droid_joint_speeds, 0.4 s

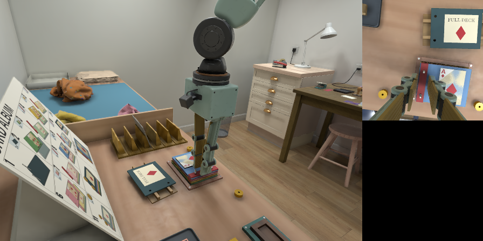R joints 45 50 97 1 33 135, 619 -579 863, 1 0 -100, 0 -100 0, 25. Torso joints 158. Base. Camera 927 -168 1218, -45 -80 -40, -88 48 3

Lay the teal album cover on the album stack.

[-0.09, 0.11, -0.41, -0.09, 0.35, 0.08, 0.57, 0.000, 0.000, 0.000, 0.000]
